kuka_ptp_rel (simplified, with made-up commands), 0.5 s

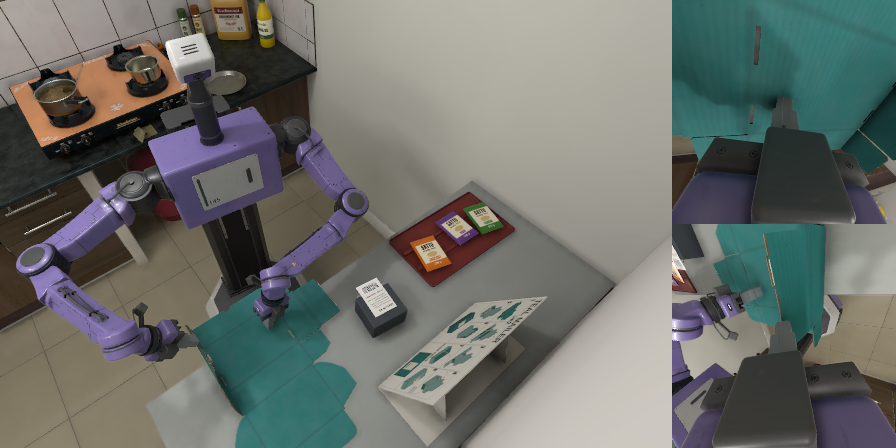R joints 76 73 106 101 -32 -98 48, 473 -268 174, -7 56 -83, 12 -82 -56, 0. L joints 63 18 97 94 -88 -89 111, 450 -64 15, 6 -26 -96, 17 -95 27, 0. Torso joints 753. Base. Camera 1041 -155 1215, -54 31 -78, 50 87 -1

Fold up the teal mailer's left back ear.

R: PTP_REL {A1 -0.44, A2 -11.23, A3 -6.30, A4 -2.23, A5 -18.81, A6 4.24, A7 6.43}
L: PTP_REL {A1 0.04, A2 -0.09, A3 -0.07, A4 0.09, A5 -0.07, A6 -0.07, A7 0.22}
